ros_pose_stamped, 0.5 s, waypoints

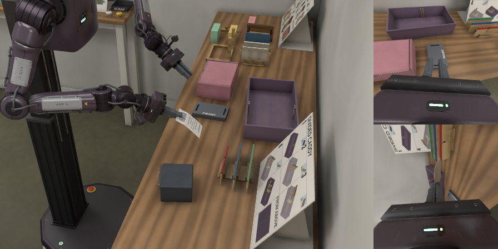R 494 -109 1057, 84 30 -45, -47 -2 -88, 0. L 453 246 1020, 79 -21 -57, -25 -97 0, 13. Base. Camera 808 -1369 1984, -18 78 -60, 98 22 0
right_pose: {position: {x: 0.4937, y: -0.1089, z: 1.0566}, orientation: {x: -0.661, y: 0.539, z: -0.271, w: 0.447}}
right_gripper: {position: 0.0002}
left_pose: {position: {x: 0.4528, y: 0.2462, z: 1.0201}, orientation: {x: 0.880, y: -0.114, z: 0.457, w: 0.060}}
left_gripper: {position: 0.0132}
base: {forward: 0.0000, left: 0.0000, turn_left: 0.000}

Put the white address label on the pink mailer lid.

right_pose: {position: {x: 0.5379, y: 0.0074, z: 1.0655}, orientation: {x: -0.643, y: 0.562, z: -0.286, w: 0.435}}
right_gripper: {position: 0.0000}
left_pose: {position: {x: 0.4529, y: 0.2470, z: 1.0199}, orientation: {x: 0.880, y: -0.114, z: 0.458, w: 0.060}}
